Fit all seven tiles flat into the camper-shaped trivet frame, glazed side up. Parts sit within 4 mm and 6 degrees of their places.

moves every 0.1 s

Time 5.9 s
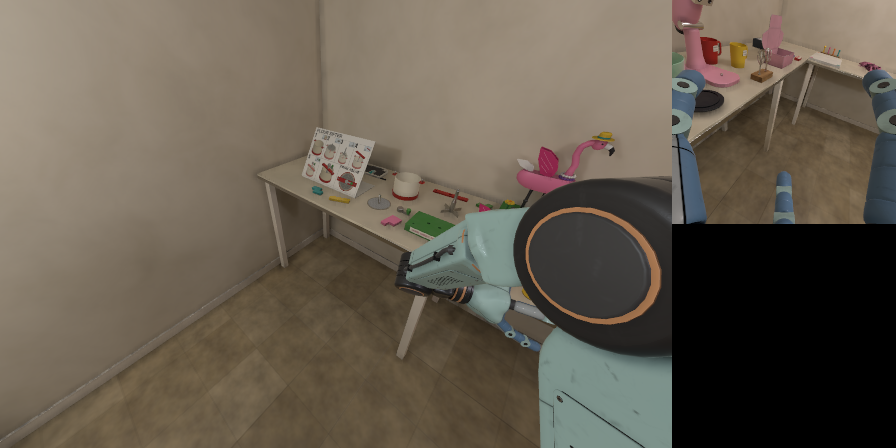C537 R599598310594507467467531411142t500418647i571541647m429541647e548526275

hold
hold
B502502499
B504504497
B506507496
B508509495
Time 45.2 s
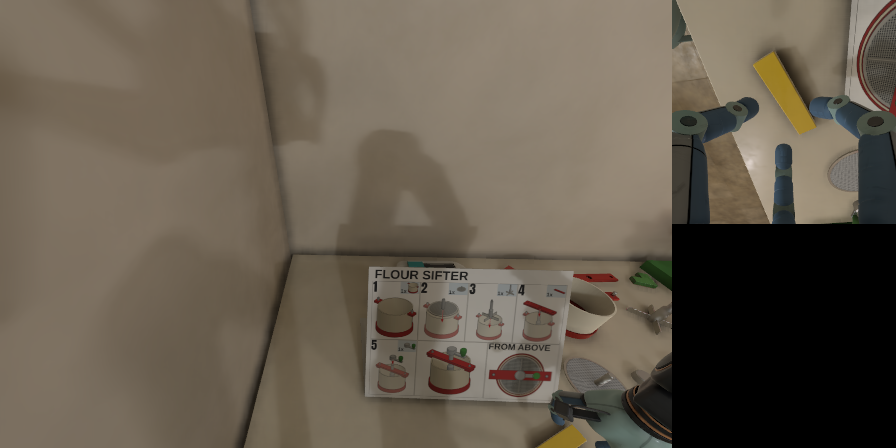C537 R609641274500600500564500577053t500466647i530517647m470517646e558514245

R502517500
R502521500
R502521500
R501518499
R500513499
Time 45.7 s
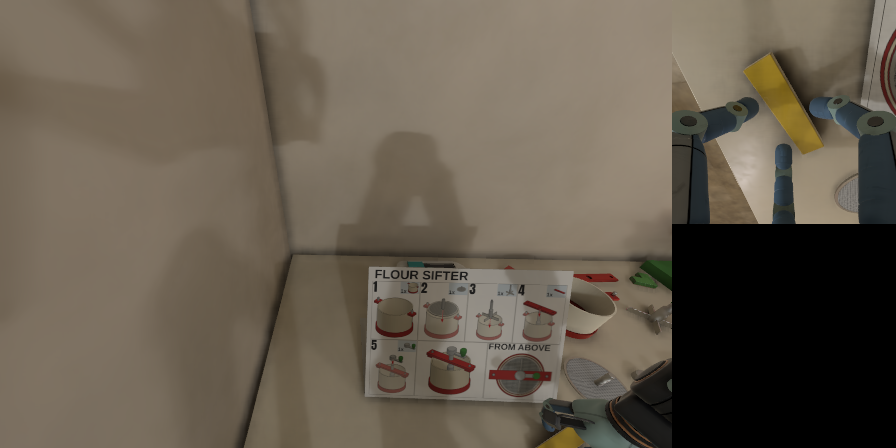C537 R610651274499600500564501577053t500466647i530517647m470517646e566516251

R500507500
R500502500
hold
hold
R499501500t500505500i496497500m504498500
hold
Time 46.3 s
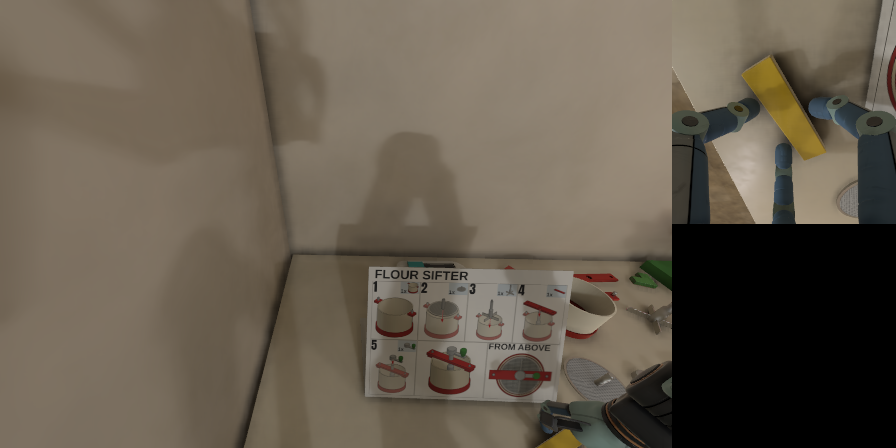C537 R609653274500600500564500577049t500468647i528516647m472516646e567517252

Rt500505500i495497500m504498500
R500501500t500505500i495498500m504498500
Rt500505500i495498500m504498500
R500500500t500505500i495497500m504498500
Rt500501500i501500500m504498500
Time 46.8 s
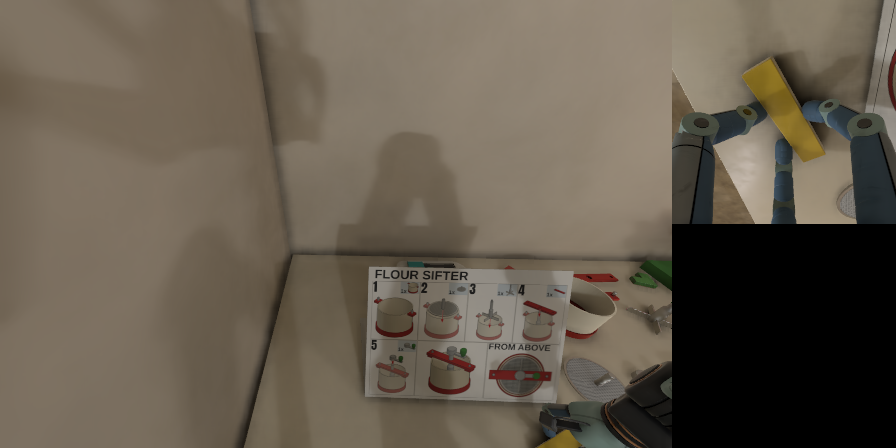C537 R609653274500600500564500577037t500475647i523514647m476513647e567517252

Rt500499500m504498500
Ri501500499m505498500
Rm505498500
Rm505497500
Rt500504499i495498499m504498498
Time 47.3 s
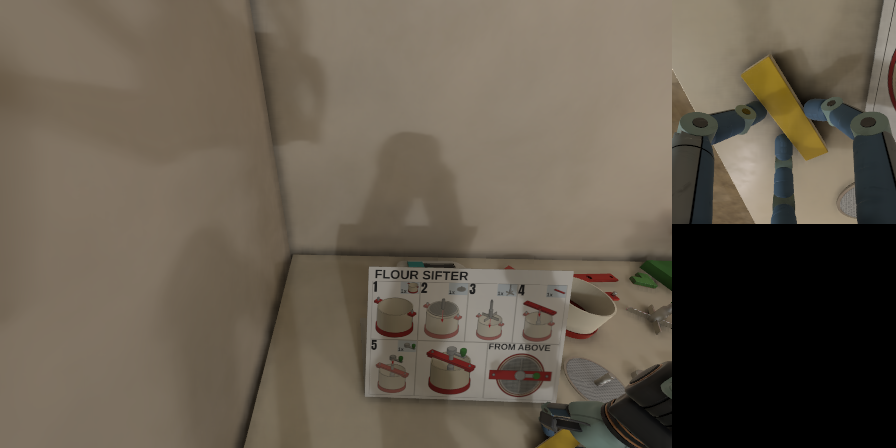C537 R609653274500600500564500577036t500474647i526514647m481510647e567517252

Rt500507497i491495497m506497496
Rt500506498
R500499500t500505498
R500496500t500504499i492496497m505499498
R500491500m505499499
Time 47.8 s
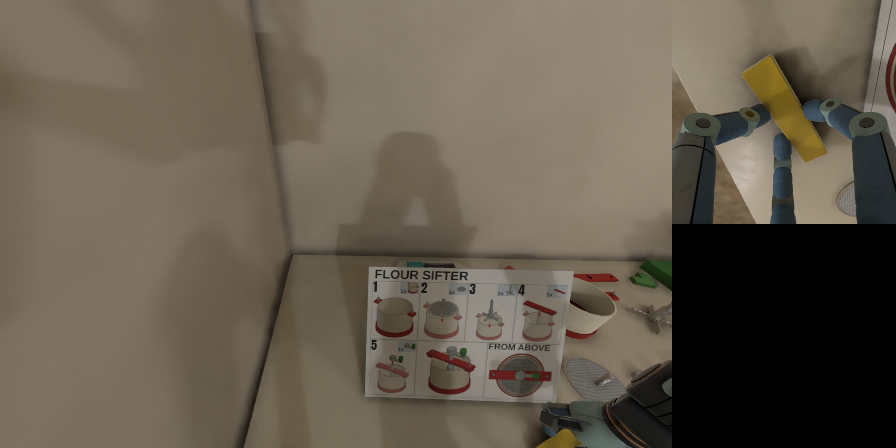C537 R609652274500600500564500577030t500478645i525514647m483508645e567517252

R500484500
R499477501501500498500
R495465506502502493500i492495497
R491455513503503488500
R487449519506505486500
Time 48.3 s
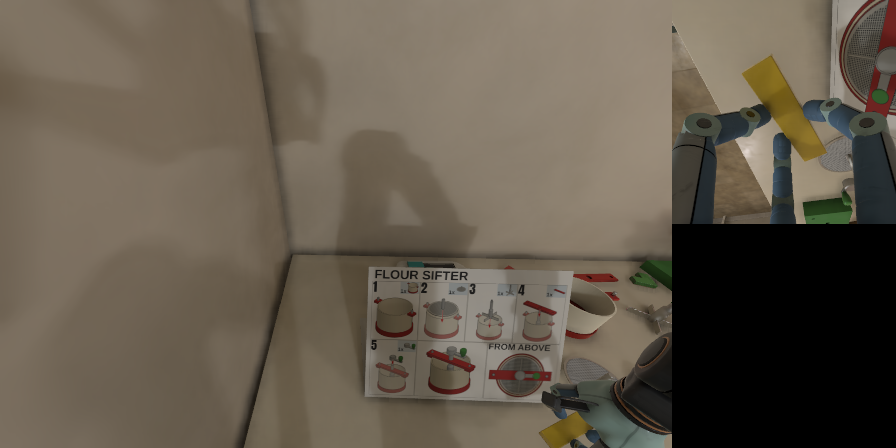C537 R608637277510599503566492575030t500478645i525514647m483508645e551513240

R486448523509506486500
R486448526513506489500
R487449528515506493500
R487450529514505497500
R487452531513504499500
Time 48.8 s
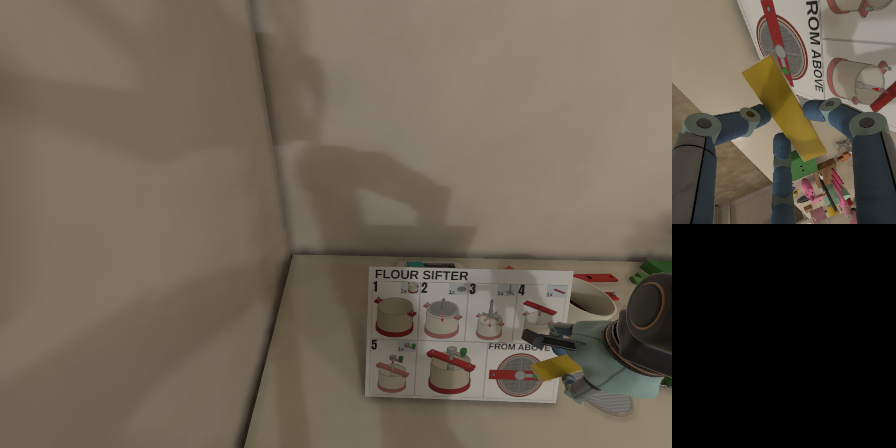C537 R600606293529593524570462561030t500478645i525514647m483508645e534513215

R488452534512505501500
R488452536510505503500
R488455538507504505500
R488458541506504506500
R488463545505504507500
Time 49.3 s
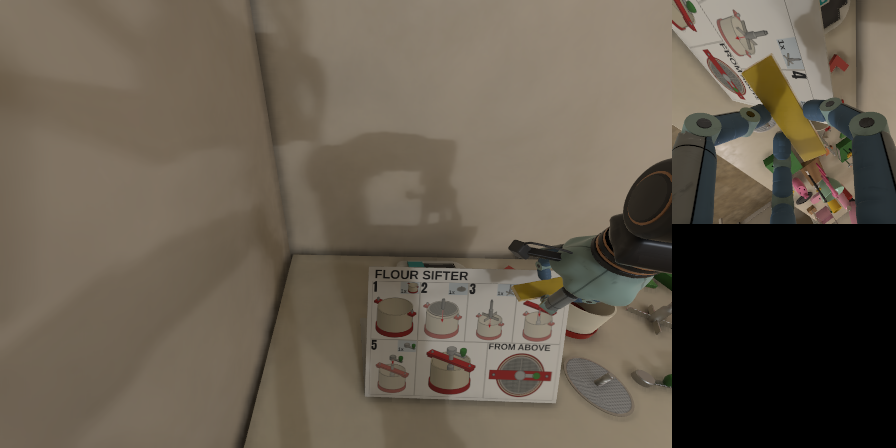C537 R593581315525590535578459548030t500478645i525514647m483508645e538513213

R488469549503504507500
R488483553503504507500m506500498
R488499556503503507500
R489518552503502506500
R490533548503501504500
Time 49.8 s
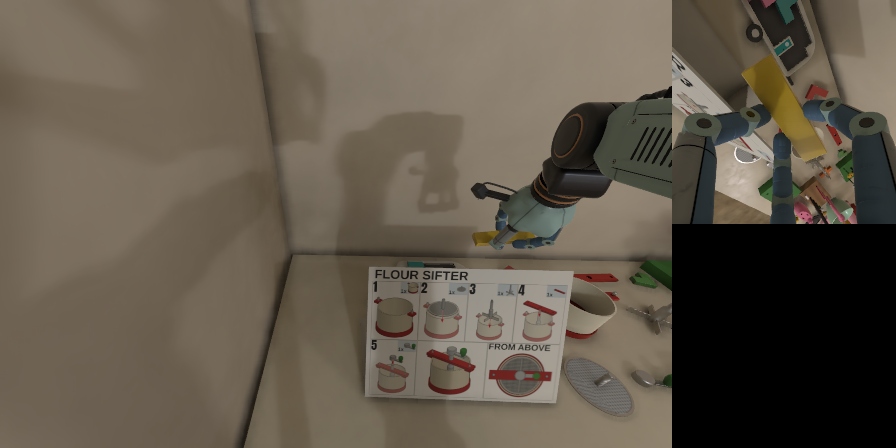C537 R587578340517591537585467542030t500478645i525514647m483508645e550512234

R491543541501500503500
R492549536500500503500
R494553532498500503500
R494553527495499504500
R494556524492499504500
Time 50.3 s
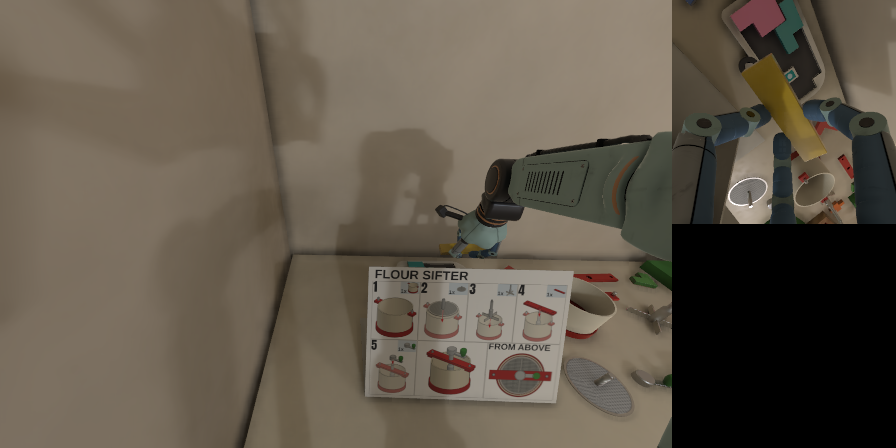C537 R582607361511594532587476543030t500478645i525514647m483508645e556518258

R493557522489500504500
R493557520486500504500
R494556517484500505500
R495553512485500506500
R496547508488500505500
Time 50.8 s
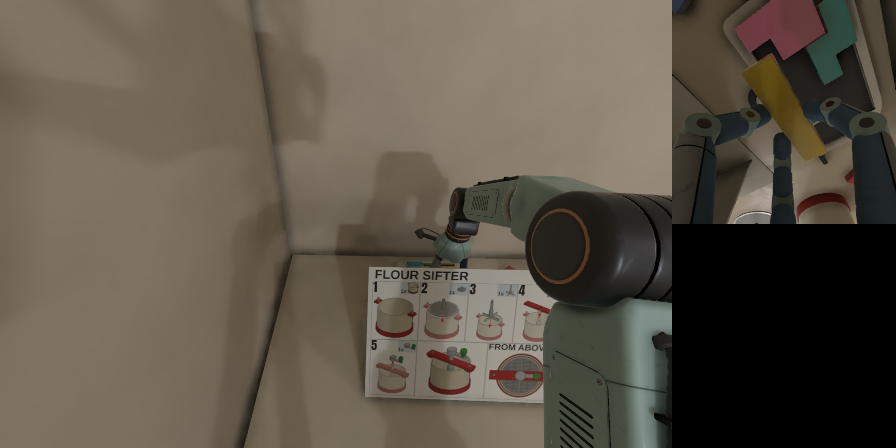C537 R579638369502600505588496547030t500478645i525514647m483508645e561536286

R497536505493499503500
R498523503497499501500
R500510500499500501500
Ri491497498
R500500499
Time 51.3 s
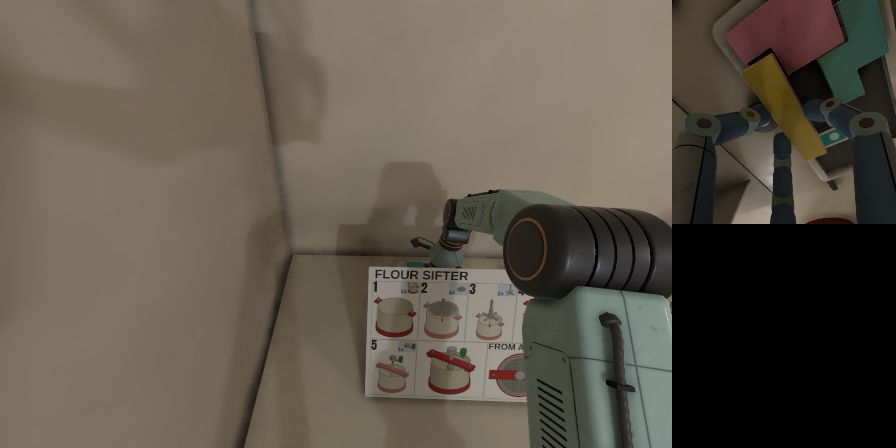C537 R578646370499600500588501547030t500479645i525514647m483508645e563544294

R500500500
R500500500t500502500i492495497m507500498
R500502500500498500500
R500504499500497500500
R500504499t500502499i491496497
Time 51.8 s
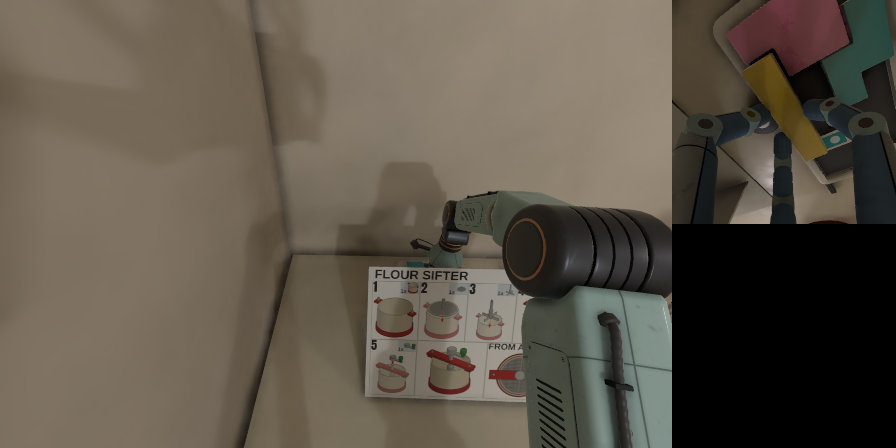C537 R578648370499600500587501550030t500479646i525514647m484508645e563544294

R500503500500499500500m504499499
R500504501
R500505501m504499498
R499504502i492495497m505500498
R498502502
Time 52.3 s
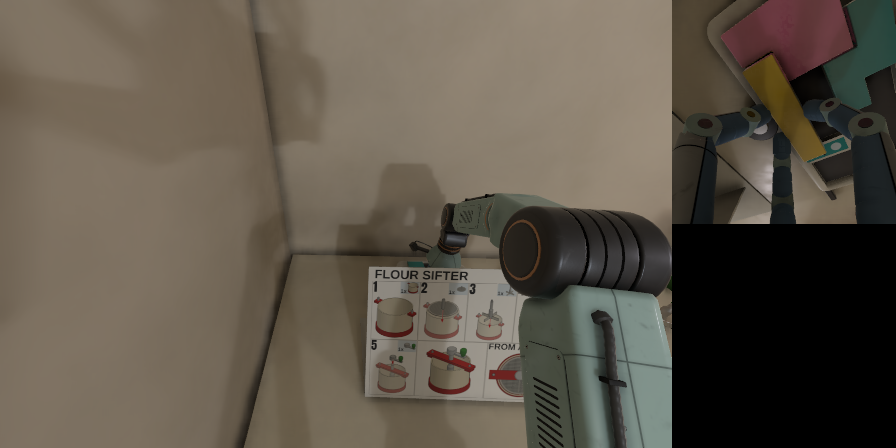C537 R578650370499600500587501550030t500479646i525514647m483507645e563545295

R498501502
R499502501
R500503500
R500504500
R500503499
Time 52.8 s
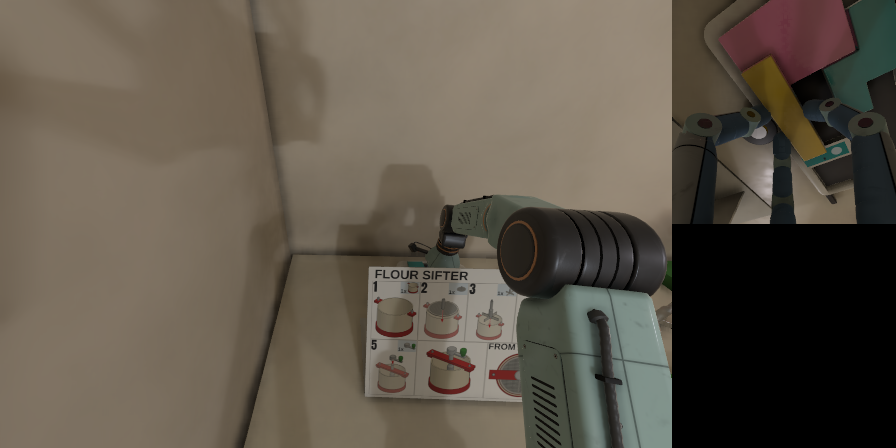C537 R577651371499600500587501550030t500479646i525514647m483508645e563546296

R501501498
hold
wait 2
Rt500501500i496498499m503500499
Rt500501500i499500500m501500500
Rt500498500i502501500m498501500
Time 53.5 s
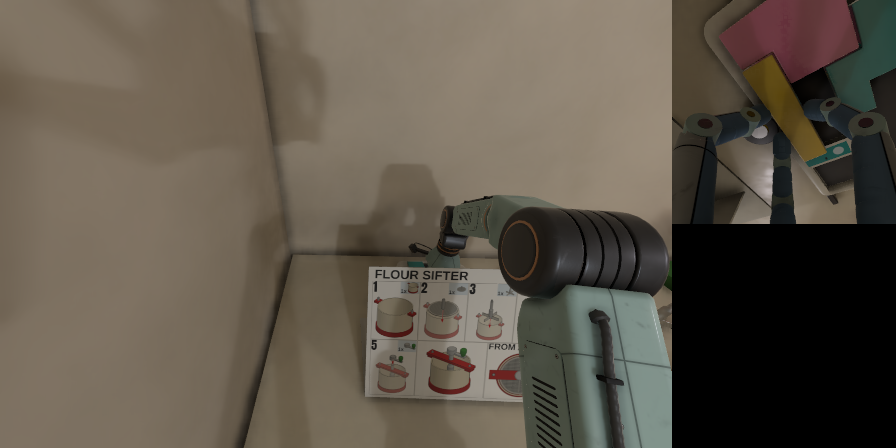C537 R578651370499600500587501550030t500478646i525514647m483507645e563546296

Rt500495500i503502500m496502500
Rt500488500i508505499m488508500
Ri507504499m489508501
Ri502501499m492507501
hold
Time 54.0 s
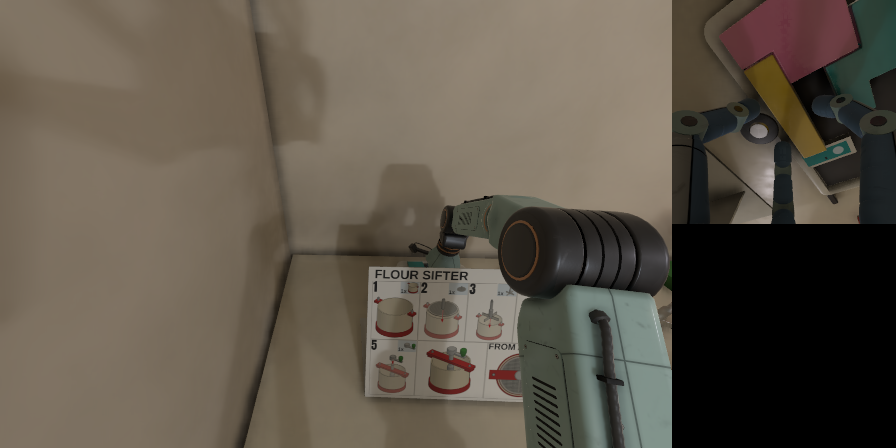C537 R578651370499600500587501550053t500467646i532518647m472515646e563546296

Ri498499500
hold
Rt500499501
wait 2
R500494499t500499500i501501500m498501500
R500487499
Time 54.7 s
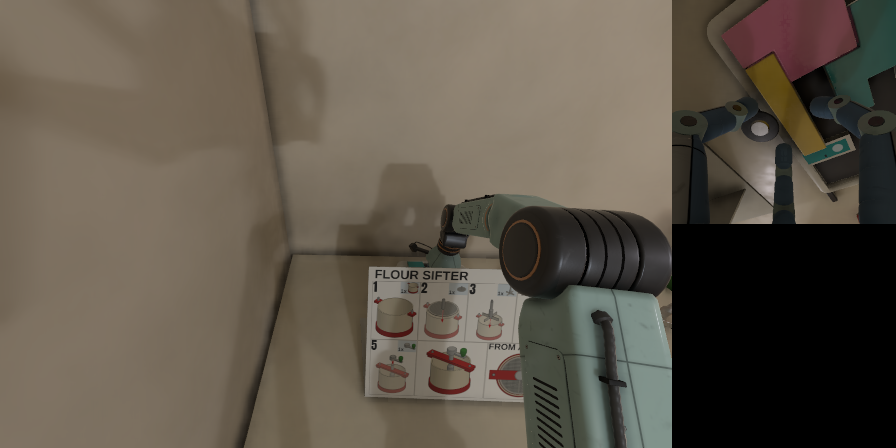C537 R578650370499600500587501550054t500465647i531518647m470517646e563545295

R497478499
R491474498500499500500
R472481493499496499500
R453492488498494499500
R442498485498493500500
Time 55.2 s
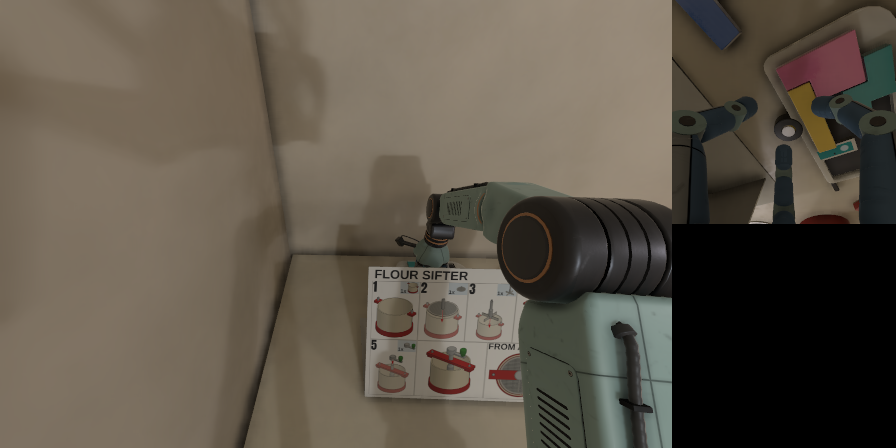C537 R566641367500600499584500554056t500464647i531518647m469518646e557539290

R442500485498493500500
R445500486497493501500
R451501487497494501500
R463500491498495500500
R476500494499497500500
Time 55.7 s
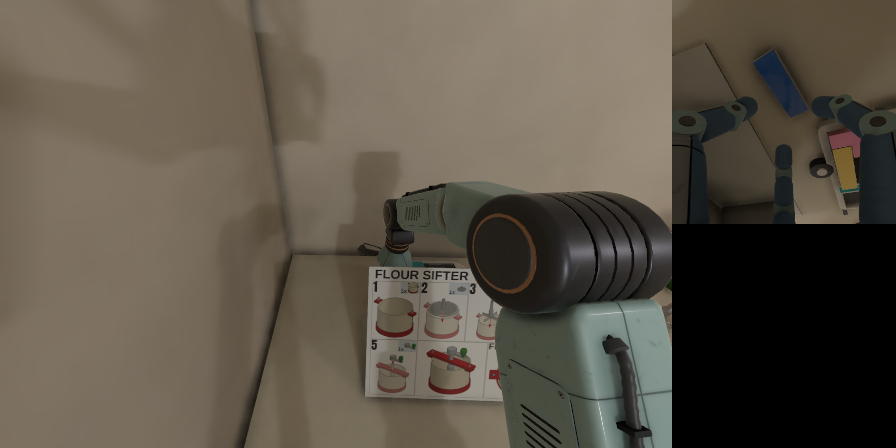C537 R538641360501600495576502564056t500464647i531518647m469518646e547536287

R488500497
R496500499500499501500
hold
hold
R502509500
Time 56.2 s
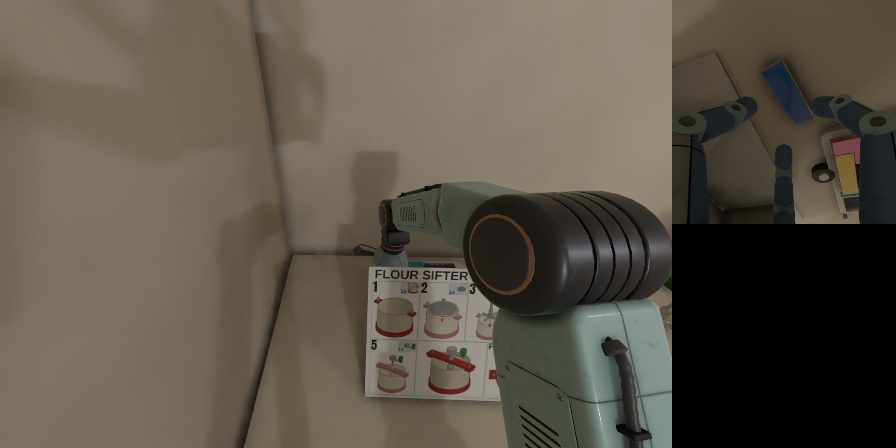C537 R536641359501600495576503565056t500464647i531518647m469518646e545536287

R503519500
R502523500
R502522501
R501519500
R500514500
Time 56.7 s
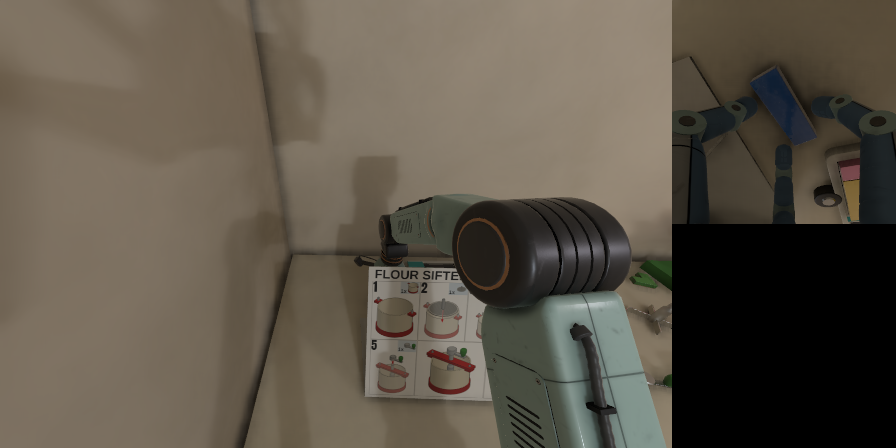C537 R537652359501600495576503565056t500464647i531518647m469518646e545540291

R500508500
hold
hold
R499500499t500505500i496497500m504498500
hold
Rt500505500i496498500m504498500
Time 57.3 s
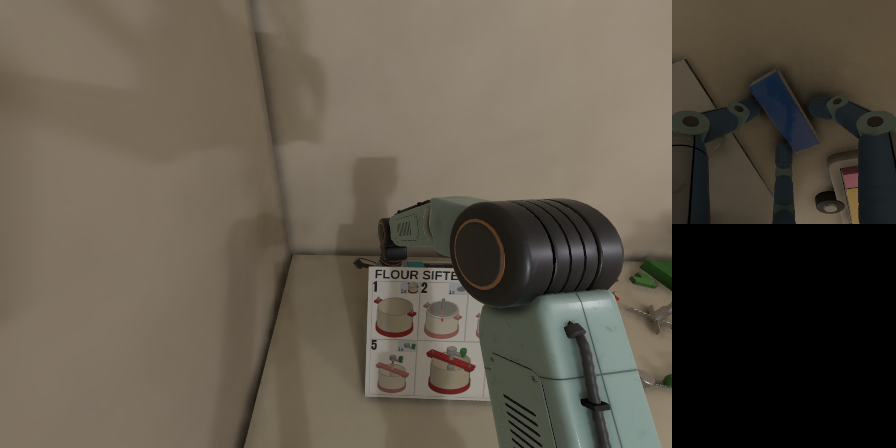C537 R536654359501600495576503565052t500467647i530517647m470517646e545540291

Rt500505500i496498500m504498500
Rt500505500i496498500m504498500
Rt500505500i496498500m504498500
Rt500505500i496498500m504498500
Rt500505500i496498500m504498500
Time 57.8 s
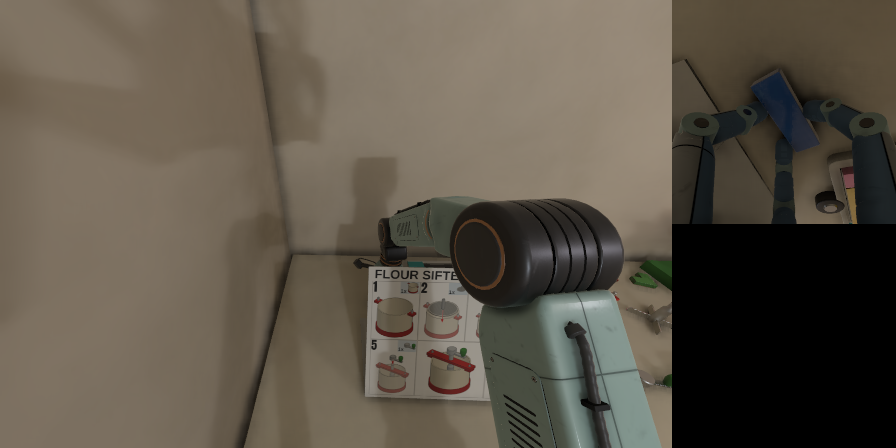C537 R536654359501600495576503565037t500475647i524514647m477513647e545540291

Rt500500499i500500499m504498500
Rt500499500m505497500
Rm505497500
Rm505497500
Ri500500501m506497499
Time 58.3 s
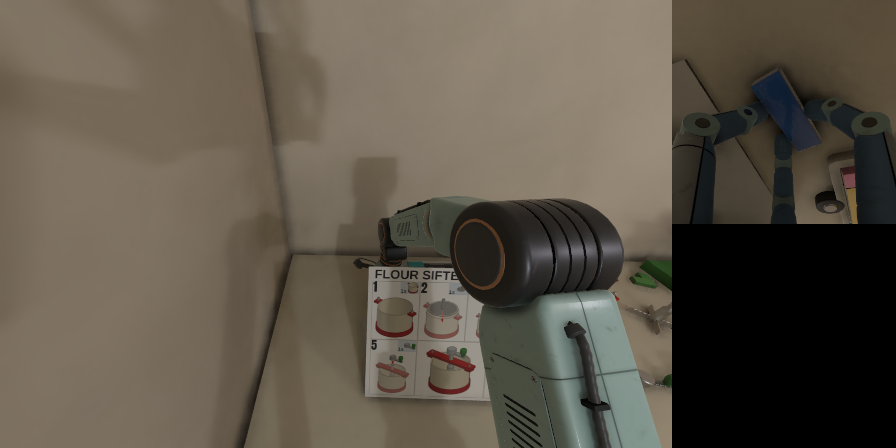C537 R536654359501600495576503565035t500475647i526515646m481510647e545540291

Rt500502499i499500500m503499499
Rt500506498i494497498m506497497
Rt500507497i492496497m507497496
hold
R500496500
